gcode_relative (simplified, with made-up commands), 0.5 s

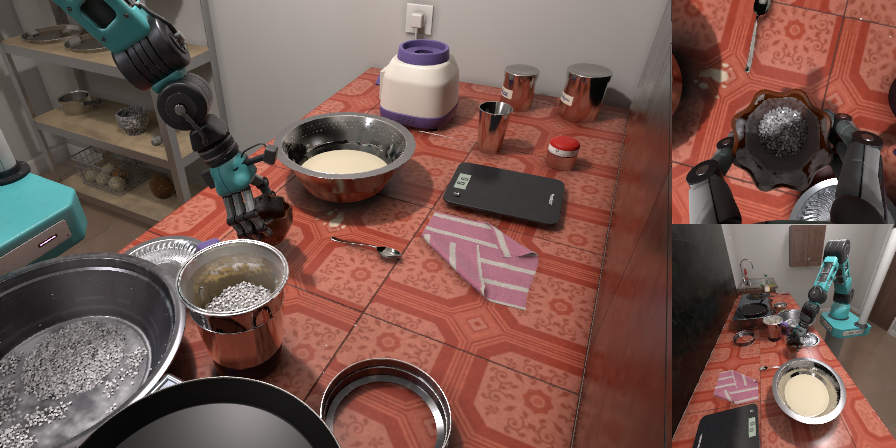R 472 292 79, 42 13 -90, 30 -96 0, 80, tips 0 -50 122, 19 42 123, 0 45 123, -19 41 123. Camera 913 -242 571, -39 70 -60, 88 48 -2

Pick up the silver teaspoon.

G91 G1 X-0.2 Y0.0 Z-32.6 A0.0 B0.0 C0.0 S65.3
